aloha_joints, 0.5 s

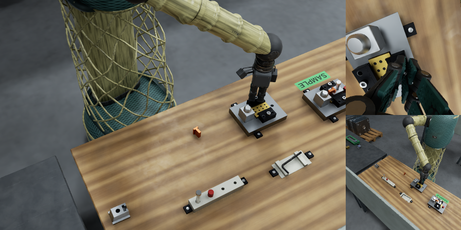R joints 107 5 47 87 -66 -52 24, 764 104 67, 1 1 -100, -68 74 0, 6. Torso joints 764. Base. Camera 1290 -682 1123, -48 38 -79, 62 79 0
[1.865, 0.090, 0.828, 1.511, -1.160, -0.904, 0.424, 0.06, 0.764, 0.000, 0.000, 0.000]

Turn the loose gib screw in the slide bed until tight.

[1.946, 0.005, 0.690, 1.515, -0.983, -0.795, 1.413, 0.00, 0.763, 0.000, 0.000, 0.000]
